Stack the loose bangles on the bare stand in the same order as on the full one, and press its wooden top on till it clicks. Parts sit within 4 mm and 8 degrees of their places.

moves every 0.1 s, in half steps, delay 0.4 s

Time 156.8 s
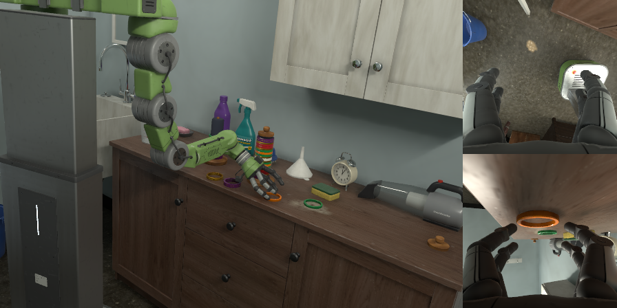C518 R554653618575557468539500592074t518456646i518546647m482545646r482453647e459611577 L318646692500600500592500461126t518574647i518426647m482426647r482574647e346598621

Rt501509500i500481498m500484498r500516498
Rt501510499m500488498r500512498
Ri500486499r500506499
Rt501502500i500496501m500506502r500493502
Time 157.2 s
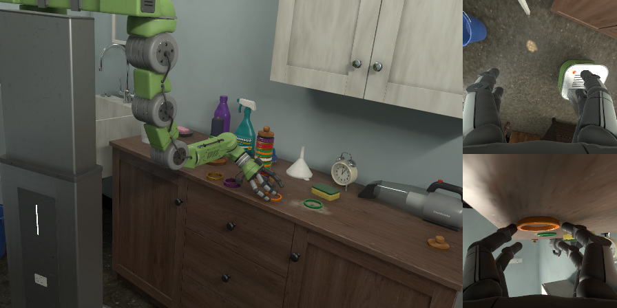C518 R554654618576557468539499592070t518456646i518543646m482539646r482461647e460611578 L318646692500600500592500461126t518574647i518426647m482426647r482574647e346598621

Rt501501500
R499512492r500493501
R499500492
R499484492
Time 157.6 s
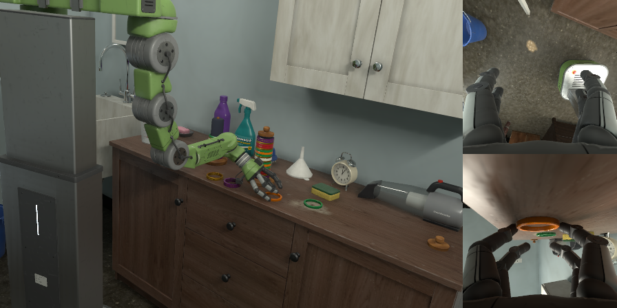C518 R554654619576557468539499592063t518458646i518537646m482524644r482475645e460611578 L318646692500600500592500461126t518574647i518426647m482426647r482574647e346598621

R505456495498498500500
R512426500498496500500
R519406503500494500500
R527392505500492500500
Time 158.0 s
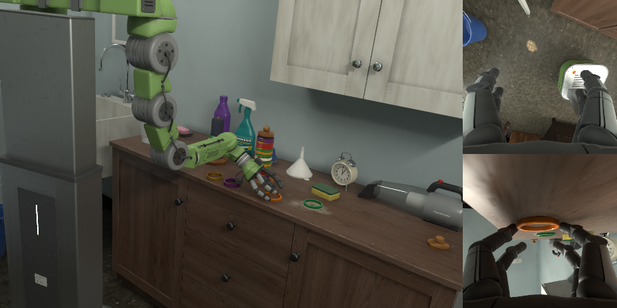C518 R554654619576557469539499592065t518457646i518538647m482532647r482467646e459611577 L318646692500600500592500461126t518574647i518426647m482426647r482574647e346598621

R536388506500492500500
R540390507500492500500
R540390509500490498500
R535390514500490498500
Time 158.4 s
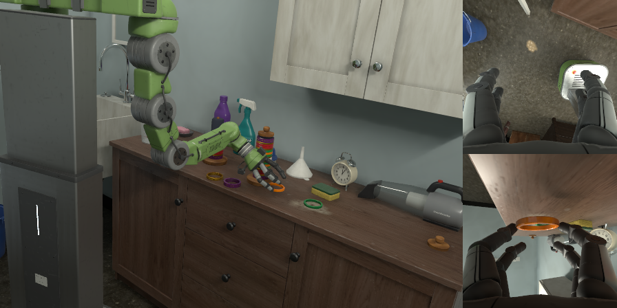C518 R556641619576557470536500593064t519457647i518537647m482532647r482467646e460611577 L318646692500600500592500461126t518574647i518426647m482426647r482574647e346598621

R519392527500490500500
R500398545500490500500
R475412563500488500500
R456430575500488500500
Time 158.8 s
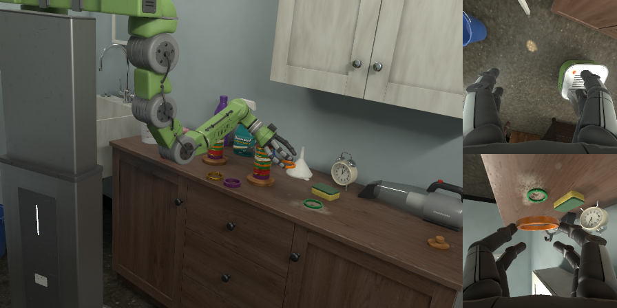C518 R564618621578557475530500595064t519457647i518537647m482532647r482467646e466607582 L318646692500600500592500461126t518574647i518426647m482426647r482574647e346598621

R441448581500488500500
R433460583500488500500
R427474582500488500500
R423482583500488500500
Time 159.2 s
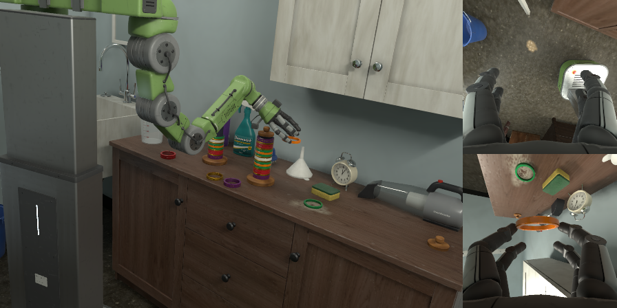C518 R565597630580557482522500597064t519457647i518537647m482532647r482467646e471600590 L318646692500600500592500461126t518574647i518426647m482426647r482574647e346598621

R421490583500488500500
R419494583502488500500
R419498581500488500500
R421500581500488500500
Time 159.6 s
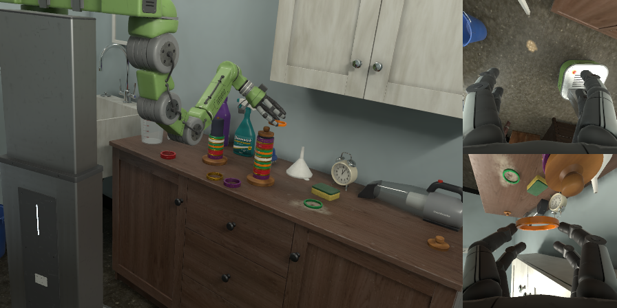C518 R551589648581557488514500599064t519457647i518537647m482532647r482467646e468596599 L318646692500600500592500461126t518574647i518426647m482426647r482574647e346598621

R421502581500488500500
R421504581500488502500
R421508581502488502500
R423512581502488500500
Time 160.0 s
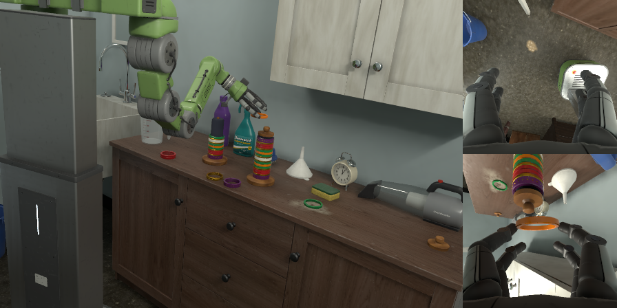C518 R535587666582557495506500600064t519457647i518537647m482532647r482467646e462593607 L318646692500600500592500461126t518574647i518426647m482426647r482574647e346598621

R423518581500488500500
R426524578500490502500
R434532573502492502500
R444536565502492500500
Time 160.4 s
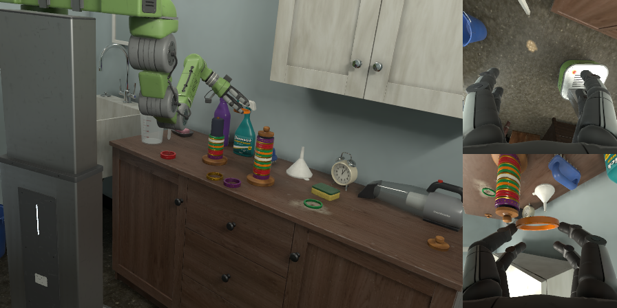C518 R516589686582557503497500600064t519457647i518537647m482532647r482467646e453587617 L318646692500600500592500461126t518574647i518426647m482426647r482574647e346598621

R461530545
R476522527500494502500
R492512510
hold
